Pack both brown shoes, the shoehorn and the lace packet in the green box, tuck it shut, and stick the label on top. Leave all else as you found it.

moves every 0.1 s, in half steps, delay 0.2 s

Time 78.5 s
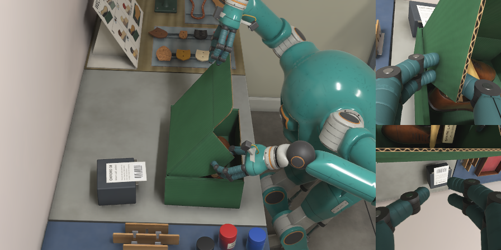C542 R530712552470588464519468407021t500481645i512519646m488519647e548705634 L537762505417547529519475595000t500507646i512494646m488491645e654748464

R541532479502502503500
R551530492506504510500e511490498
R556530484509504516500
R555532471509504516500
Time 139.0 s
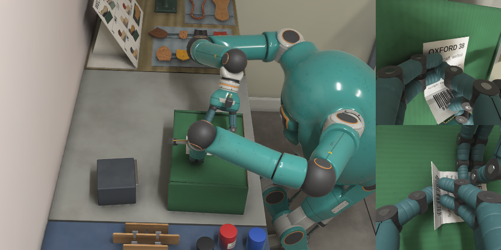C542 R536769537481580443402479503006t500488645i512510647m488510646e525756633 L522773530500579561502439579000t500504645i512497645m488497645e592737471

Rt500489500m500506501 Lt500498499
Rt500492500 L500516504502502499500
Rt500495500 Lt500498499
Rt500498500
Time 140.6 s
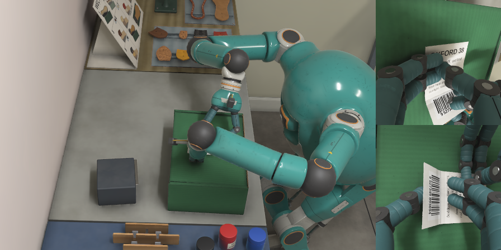C542 R537769537481580443402479503023t500479646i512519647m488519647e525756633 L522773530500579561503439579000t500505645i512497645m488497645e592737471

R498512501 L502514503
R500514500 L506514503m500497501
R502512499t500500499 L511514503
R502510499 L513514502
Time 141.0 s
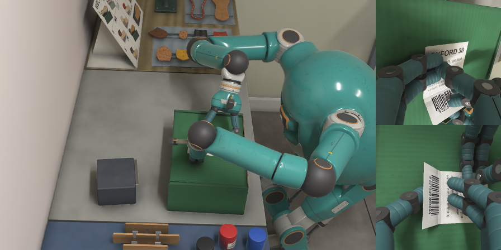C542 R537770537481580443402479503023t500479646i512519647m488519647e525757633 L523773530499579561503439579000t500505645i512497645m488497645e592737470

R502508499 L513514499t500499499
hold
Rt500501500 L507514500
L504514500i500496501
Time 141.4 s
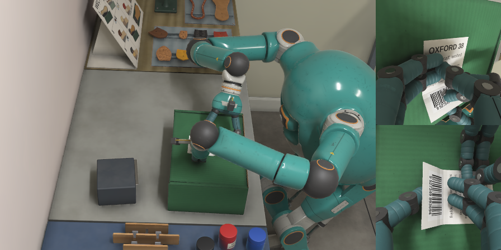C542 R538772537481580443402479503023t500479645i512519647m488519647e525758633 L524773531500579561503439579000t500505644i512497645m488497645e594737470

hold
Rt500497500i500504500m500504500
R502500499t500496500
R509500499t500495501
R515500498
R518500499
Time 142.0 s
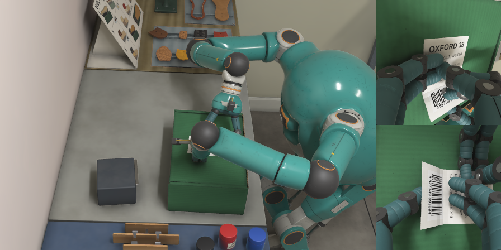C542 R538772537481580443402479503028t500477645i512522647m488522647e525758633 L525773531500579561503439579000t500506644i512498644m488497644e594737470

Rt500501500
R502500499
hold
hold
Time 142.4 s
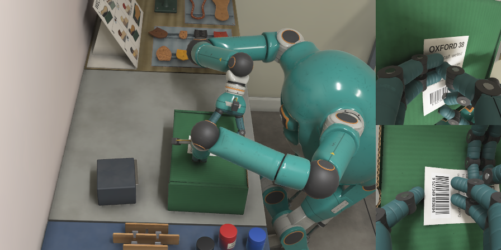C542 R541772537481580443402479503031t500475646i512523647m488523647e525758632 L525773531500579561503439579000t500506644i512498644m488497644e594737470

R497484515
R496470537
R492476567e488490560
R488490592e487498586
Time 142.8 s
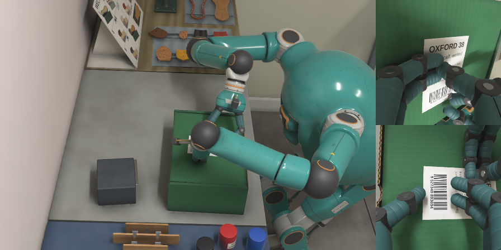C542 R540768541481580443402479503030t500476646i512523647m488523647e524756635 L525773531500579561503439579000t500506644i512498644m488497644e594737470

R487502598e490514591
R486510589502500499500
R491518561
R496522537 L507514500498500497500
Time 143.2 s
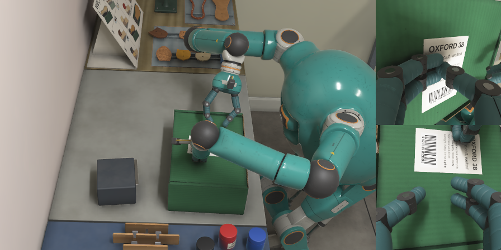C542 R538768558481580443402479503030t500476646i512523647m488523647e522757649 L525773531500579561503439579000t500506644i512498644m488497644e594737470

R497522515 L529512502489498497500
R499520505 L552510502478498501500
R500512500 L565508497471500503500
L566506499469500499500m500497502e534480494
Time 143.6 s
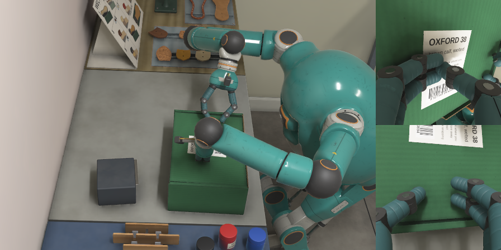C542 R537772566481580443402479503030t500476646i512523647m488523647e522761659 L528774531499583556503444583000t500506644i512498644m488497644e595736469

L553506520469500499500
Rt500498501 L532506544471500498500
Rt500497501 L491504540476500498500m500498501
L452504525479500500500
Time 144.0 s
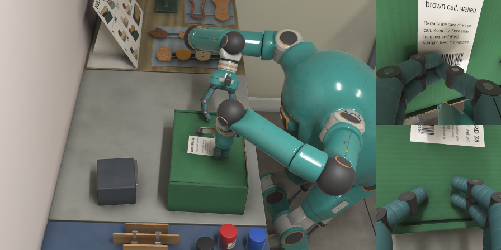C542 R537772566481580443402479503028t500478645i512523647m488523647e522762659 L541774535498594534503466594000t500505644i512496644m488496645e600731469

L434504513484500500500
Rt500497501 L430504506488500500500
R498508501t500496501 L427506501493500500500e449492539
L429506504
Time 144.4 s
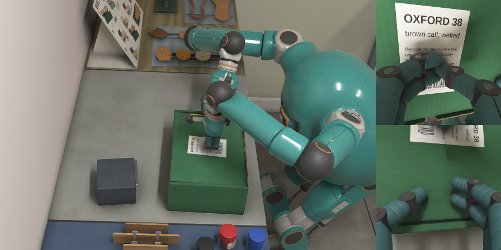C542 R537772566481580443402479503029t500477645i512523647m488523647e522762659 L529774538498597523503477597000t500505644i512496644m488496645e587728478

L455506526
L486508547t500490495i500504499m500505498
L525510536498500501500t500481490i500511495m500512495
Rt500496502 L556510509t500478487i500515493m500515493
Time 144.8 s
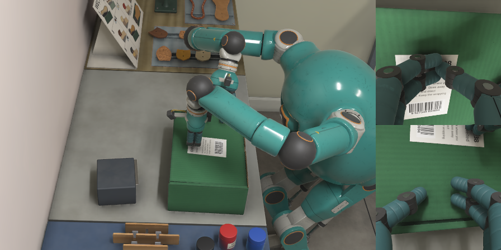C542 R537772566481580443402479503029t500477645i512523647m488523647e522762660 L520773543498598522503478598000t500504644i512496644m488496644e579727485

L568508493
Rt500496502 L567508492e543496471
Rt500495501 L562508495
L554506494t500481488
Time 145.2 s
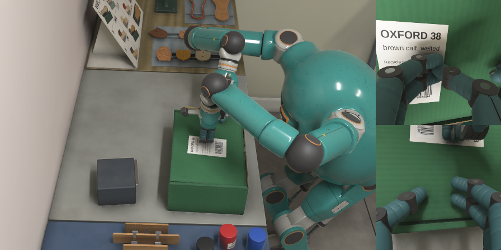C542 R537772566481580443402479503029t500477646i512523647m488523647e522762660 L533774544497598521503479598000t500501643i512498644m488498644e586726479

L532506495
Rt500495501
hold
hold
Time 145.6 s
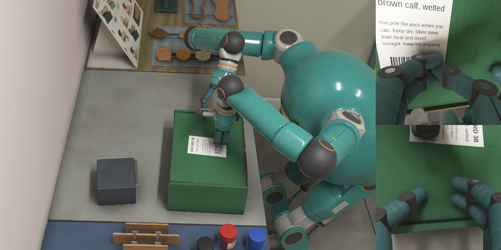C542 R537772566481580443402479503029t500477645i512523647m488523647e522762660 L540774543497598521503479598000t500501643i512498644m488498644e591726476

L494508482
L486512469
L471512470
Rt500494502 L459510480
L455510489
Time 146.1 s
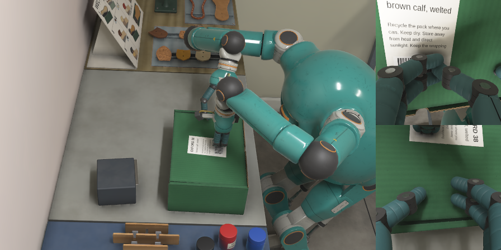C542 R537772566481580443402479503029t500476645i512523647m488523647e522762660 L539774540497598522503478598000t500501643i512498644m488498644e592727475

L453512495
L451512496e471498521
L451512498
L453512499
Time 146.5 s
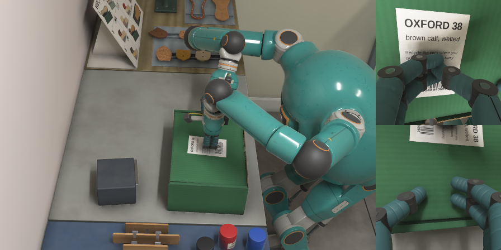C542 R537772566481580443402479503029t500477645i512523647m488523647e522762660 L530774538498598522503478598000t500500642i512498644m488498644e586727478

L458512499
L471512498
hold
Rt500493501
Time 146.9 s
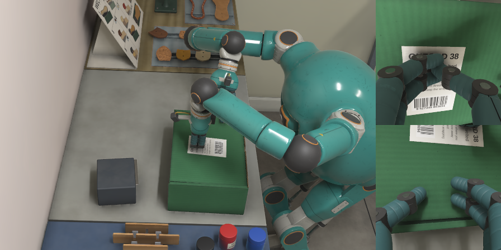C542 R537772566481580443402479503029t500476646i512523647m488523647e522762660 L522773538498598522503478598000t500500642i512498644m488498644e582727482

hold
R499506498t500489501i500504500m500504500 L497508495t500482489m500512493
R502490499t500479501i500512500m500512500 L502480487t500495496i500501498m500500498
R507468500t500468499i500520500m500520500 L512448472t500521503i500483503m500477503
R523446503t500471498i500524500m500524500 L532430447502500499500t500535504i500462503m500462503
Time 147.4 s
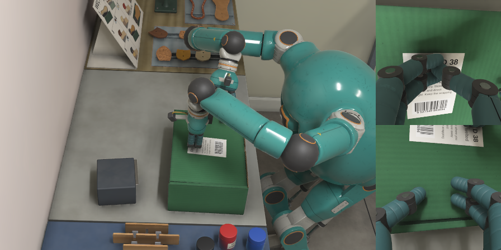C542 R537772566481580443402479503034t500473646i512524647m488524647e522761659 L521773537498598521503479598000t500501643i512498644m488498644e582727482

R539436508t500487499 L551432420503500498500t500540503i500464503e561486465
R553434511t500499500 L561440402503500498500t500529500i500472500m500475500
R561440513 L563452397502500496500t500515499
R562448515t500504500 L563460397502500496500
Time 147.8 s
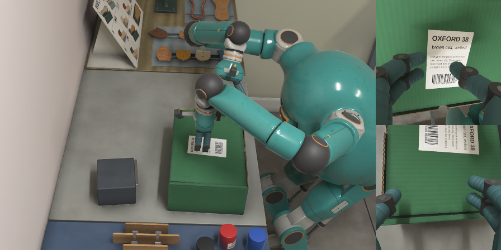C542 R542762567481580443402479503085t500444645i512546647m488546647e523754657 L527761527498597523503478597042t500529646i512470648m488469648e590725478

R556456514t500502500 L560464403502500496500
R545466511 L549472421502500496500i500499500
R533478509 L536482442
R516490504 L519492468
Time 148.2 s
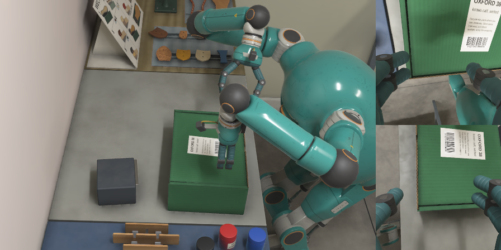C542 R555750570481580443402479503085t500448645i512550647m488550647e524742652 L541751504500597525502475597069t500543645i512457646m488457647e605728469

R505496501
R500500500 L498500501
hold
hold
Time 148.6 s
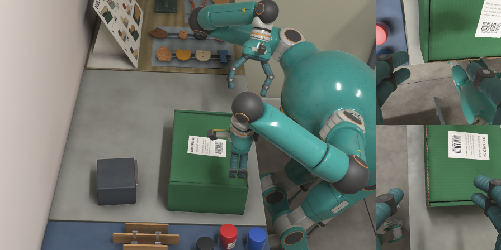C542 R560747571481580443402479503085t500448645i512550647m488550647e526738651 L546749496501597526502474597069t500544645i512457646m488457646e609729467

hold
hold
hold
hold
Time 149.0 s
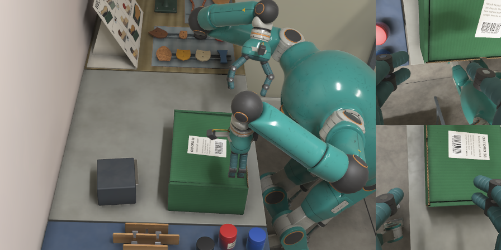C542 R560747571481580443402479502085t500448645i512550647m488550647e526739651 L546749496501597526502474597069t500544645i512457646m488457646e609729467

hold
hold
hold
hold
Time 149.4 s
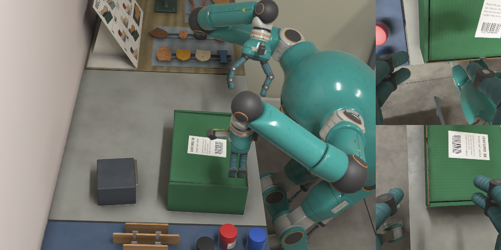C542 R560747571481580443402479502085t500448645i512550647m488550647e526739651 L546749497501597526502474597069t500544645i512457646m488457646e609729467

done
